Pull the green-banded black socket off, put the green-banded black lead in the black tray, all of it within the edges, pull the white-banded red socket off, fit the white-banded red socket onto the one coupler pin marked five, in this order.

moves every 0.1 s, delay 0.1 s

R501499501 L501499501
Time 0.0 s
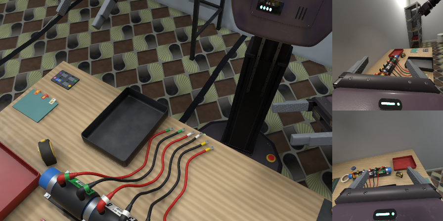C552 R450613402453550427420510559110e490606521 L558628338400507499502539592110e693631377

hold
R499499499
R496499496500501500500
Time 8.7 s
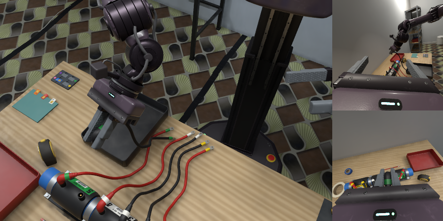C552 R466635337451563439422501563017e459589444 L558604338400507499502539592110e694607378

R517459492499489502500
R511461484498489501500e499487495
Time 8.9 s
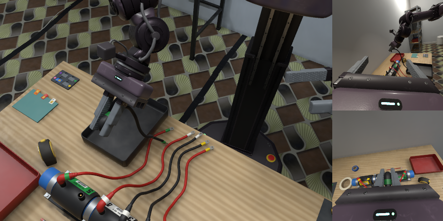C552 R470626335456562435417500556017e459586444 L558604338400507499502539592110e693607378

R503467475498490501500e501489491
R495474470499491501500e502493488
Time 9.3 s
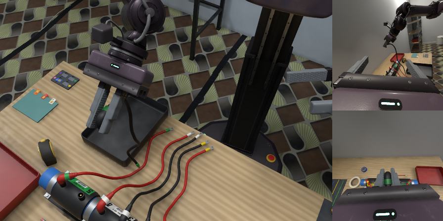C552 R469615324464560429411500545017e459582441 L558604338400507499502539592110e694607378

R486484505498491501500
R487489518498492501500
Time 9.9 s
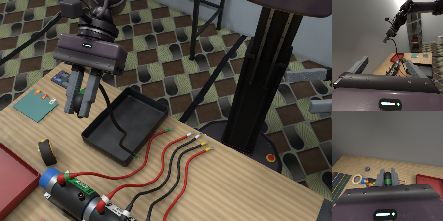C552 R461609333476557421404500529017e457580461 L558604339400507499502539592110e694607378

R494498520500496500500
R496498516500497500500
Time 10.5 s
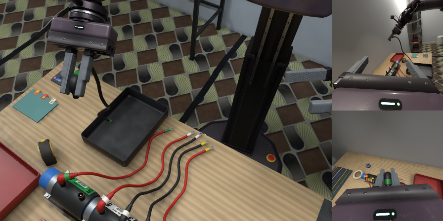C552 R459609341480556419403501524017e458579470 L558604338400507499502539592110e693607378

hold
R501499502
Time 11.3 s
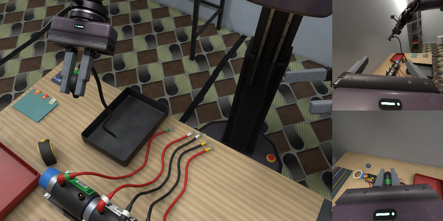C552 R459608341480556420403500524017e458579470 L558604338400507499502539592110e693607378

hold
hold
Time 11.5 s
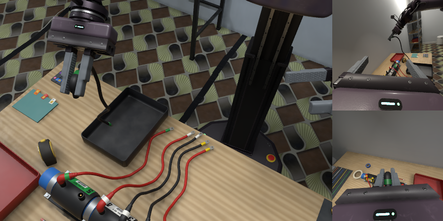C552 R459609341480556420403500524017e458579470 L558604338400507499502539592110e693607378

hold
hold
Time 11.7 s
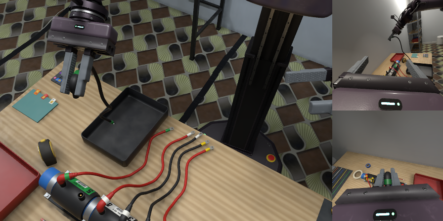C552 R459608341480556420403500524017e458579470 L558604338400507499502539592110e693607378

hold
hold
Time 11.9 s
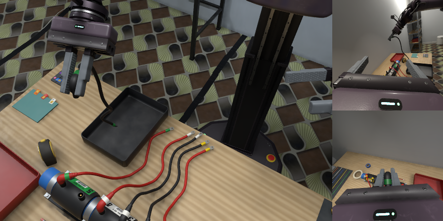C552 R459608341480556420403500524017e458579470 L558604338400507499502539592110e693607378

hold
hold
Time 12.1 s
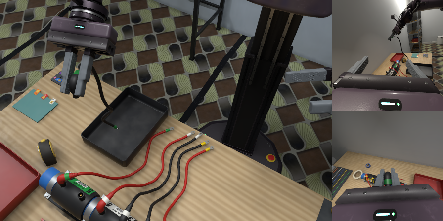C552 R459608341480556420403500524017e458579470 L558604338400507499502539592110e693607378

hold
hold
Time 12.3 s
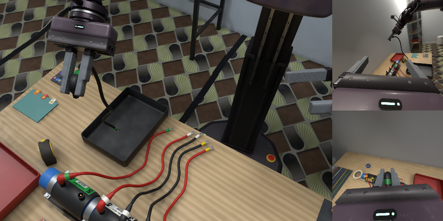C552 R459608341480556420403500524017e458579470 L558604338400507499502539592110e693607378

hold
hold
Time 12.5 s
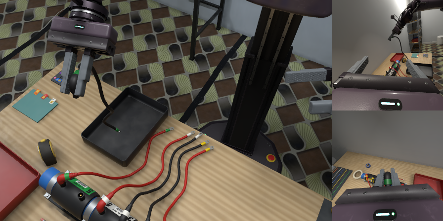C552 R459608341480556420403500524017e458579470 L558604338400507499502539592110e693607378

hold
hold
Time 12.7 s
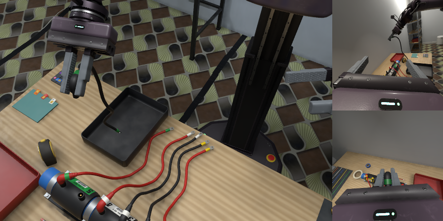C552 R459609341480556420403500524017e458579470 L558604338400507499502539592110e693607378

hold
hold
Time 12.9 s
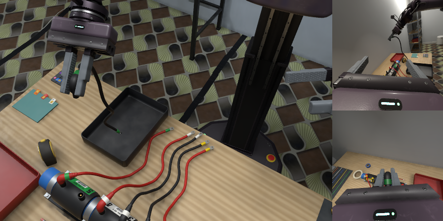C552 R459609341480556420403500524017e458579470 L558604338400507499502539592110e693607378

hold
hold
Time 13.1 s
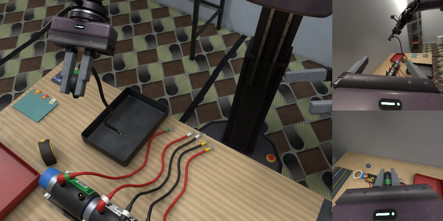C552 R459609341480556420403500524017e458579470 L558604338400507499502539592110e693607378

hold
hold
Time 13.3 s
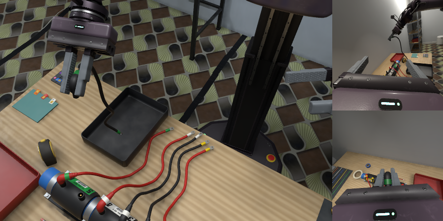C552 R459609341480556420403500524017e458579470 L558604338400507499502539592110e693607378

hold
hold
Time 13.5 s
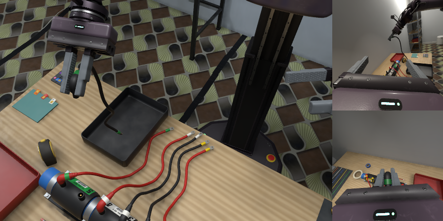C552 R459609341480556420403500524017e458579470 L558604338400507499502539592110e693607378

R501500501
R502505499
R503513497
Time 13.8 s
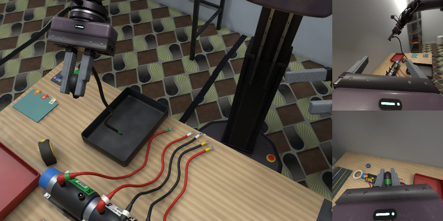C552 R459610341480556420403500524017e458579470 L558604338400507499502539592110e693607378

R505524494500500501500
R506533495
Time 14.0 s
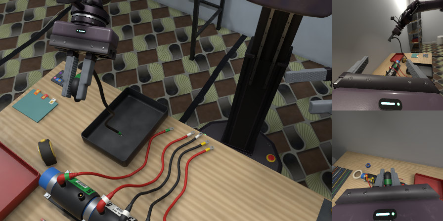C552 R459613340480556420403500524017e457580469 L558604338400507499502539592110e693607378

R508531505501502501500
R510525519502504501500
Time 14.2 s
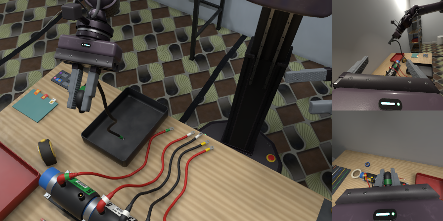C552 R461621339479556420403499525017e458582469 L558604338400507499502539592110e693607378

R512515534503505502500
R512507544504506503500
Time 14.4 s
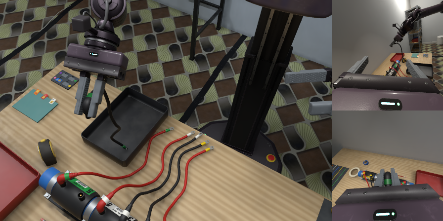C552 R464626346475558422404497529017e458581474 L558604338400507499502539592110e694607378

R512504547505507503500
R511505546505507502500
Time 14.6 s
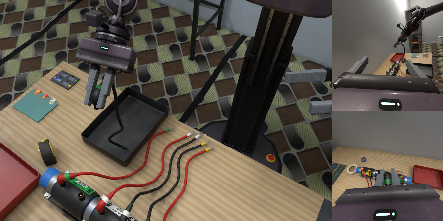C552 R466627356470560426406494534017e460579480 L558604339400507499502539592110e694607378

R506511545505506503500
R500517543506504504500
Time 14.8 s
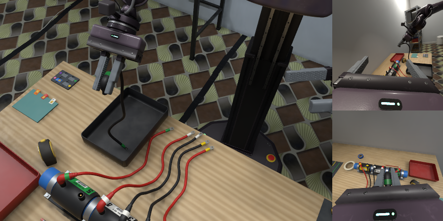C552 R468628364466561428407492537017e462576486 L558604339400507499502539592110e693607378

R492523537506501504500e512492528
R484529531506499503500e512490524
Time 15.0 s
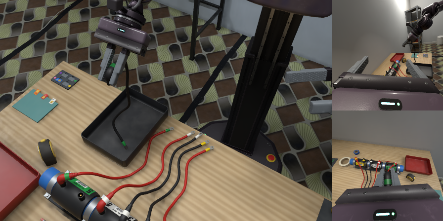C552 R467633373463563432409487539017e465574492 L558604338400507499502539592110e693607378

R480532527506497503500e510490519
R479534526506497504500
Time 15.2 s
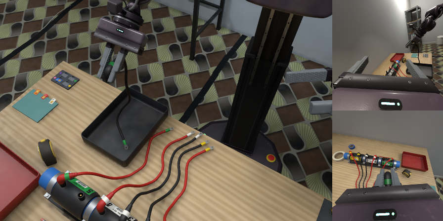C552 R462642380462566435408482536017e467571497 L558604338400507499502539592110e693608378

R479533524506497504500
R479534523506497504500
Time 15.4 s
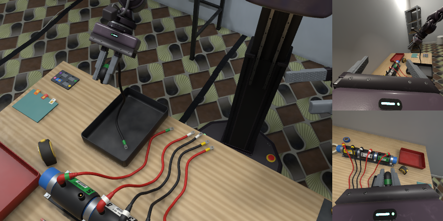C552 R457649386461568437408478533017e469569499 L558604338400507499502539592110e693608378

R479536519506499506500
R479538512505501508500
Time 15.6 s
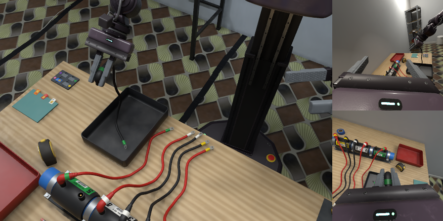C552 R453655389460569439408474531017e468569498 L558604338400507499502539592110e693608378

R481538501504503511500
R483538492503506513500
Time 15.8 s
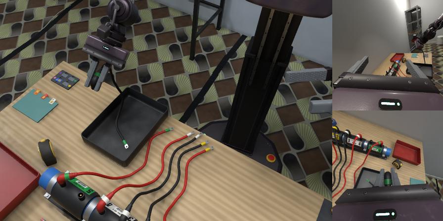C552 R449664391455568443411467531017e465573493 L558604338400507499502539592110e693608378

R488536487502509512500
R495534485503511511500
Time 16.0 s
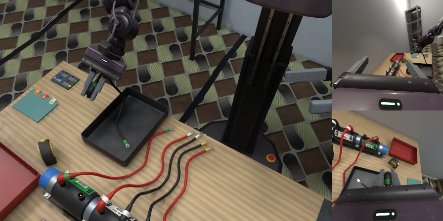C552 R445673389446565447416458534017e461582485 L558604338400507499502539592110e693608378

R506530485503513507500
R516526486503514503500
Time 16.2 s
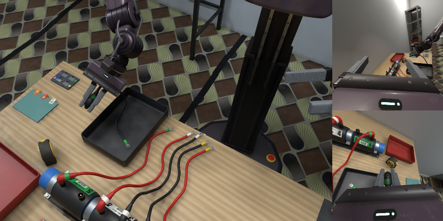C552 R444681385437562454423451540017e460591476 L558604338400507499502539592110e693608378

R522522487503515500500
R525520487503515499500
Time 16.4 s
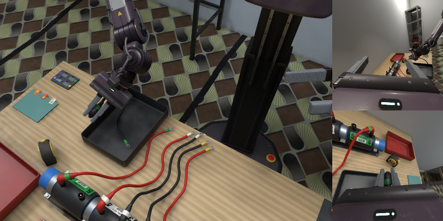C552 R449687381431563465429449549017e460598468 L558604338400507499502539592110e693608378

R525520488503515498500
R523524491502515496500
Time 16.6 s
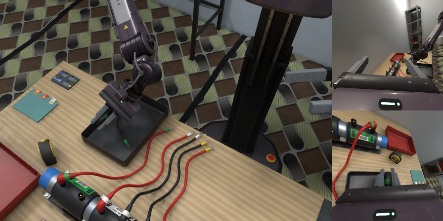C552 R453691379428564472433449554017e463608462 L558604338400507499502539592110e693608378

R517531497500513494500
R512537500498509492500
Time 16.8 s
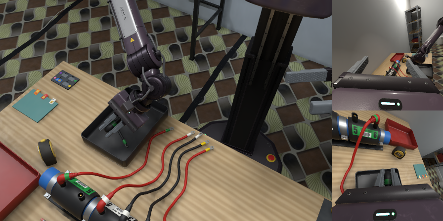C552 R459699377429568482439451562017e468617460 L558604338400507499502539592110e693608378

R506534501497506492500
R502528502496504494500
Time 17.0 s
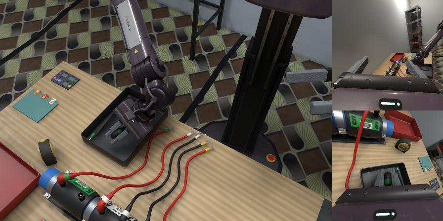C552 R460705377431571484439455565017e471621459 L558604338400507499502539592110e693608378

R501520502
R501512501499500499500
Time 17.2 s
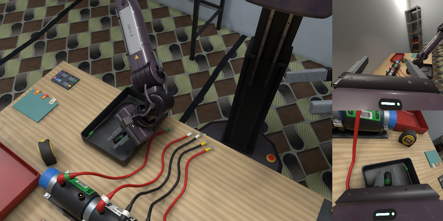C552 R460712377433573484439459568017e472622458 L558604338400507499502539592110e693608378

R501505500
hold
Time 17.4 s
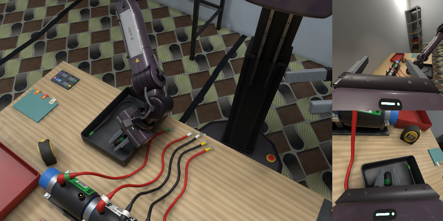C552 R460713377434573484439460568017e472623457 L558604338400507499502539592110e693608378

hold
hold
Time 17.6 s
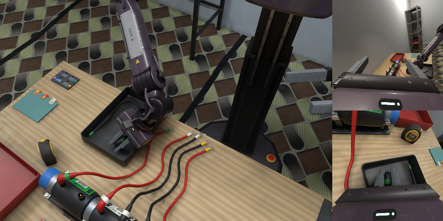C552 R460714377434573484439460568017e472623457 L558604338400507499502539592110e693608378

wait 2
R500500501500500500515
hold
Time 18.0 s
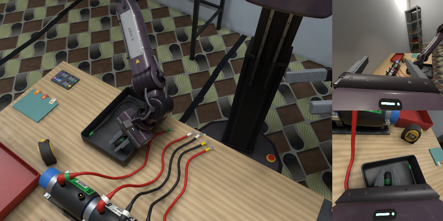C552 R460714377434573484439460568017e472623457 L558604338400507499502539592110e693608378

hold
hold
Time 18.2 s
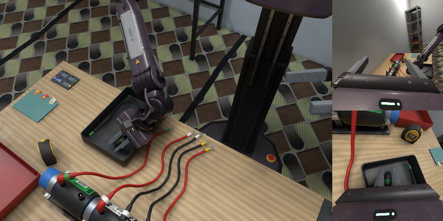C552 R460714377434573484439460568031e472623457 L558604338400507499502539592110e693608378

hold
R500499501
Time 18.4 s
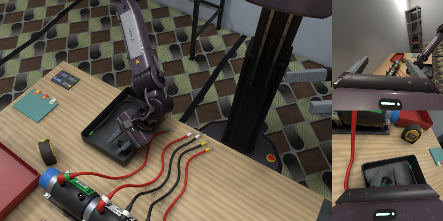C552 R460714377434573484439460568032e472623457 L558604338400507499502539592110e693608378

hold
hold
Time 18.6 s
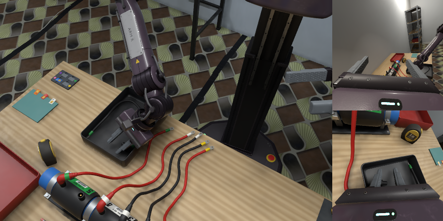C552 R460714377434573484439460568032e472623457 L558604338400507499502539592110e693608378

hold
hold
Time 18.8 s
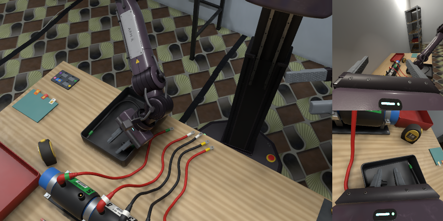C552 R460714377434573484439460568032e472623457 L558604338400507499502539592110e693608378

hold
R502494502
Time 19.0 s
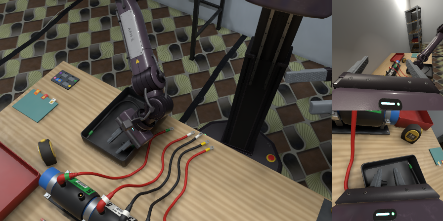C552 R460714377434573484439460568032e472623457 L558604338400507499502539592110e693608378

R505486502
R508475502499500499500
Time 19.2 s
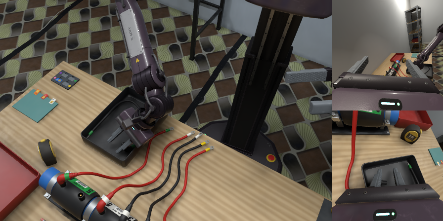C552 R462710378434573484439460568032e472622459 L558604338400507499502539592110e693608378

R509464501497499499500
R504456498494498498500
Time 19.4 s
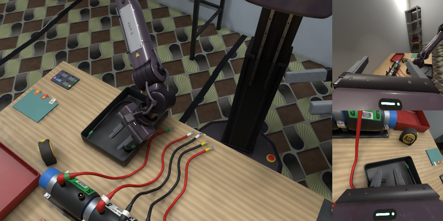C552 R464701377435574481437463569032e471621462 L558604338400507499502539592110e693608378

R498453492490496496500
R495456483488496495500
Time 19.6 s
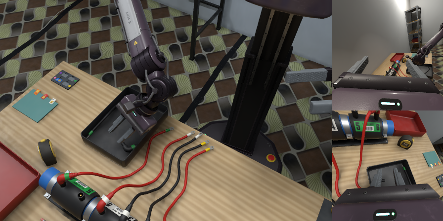C552 R463693376437574474435469569032e469617468 L558604338400507499502539592110e693608378

R496462473488496495510
R498473462490496496500
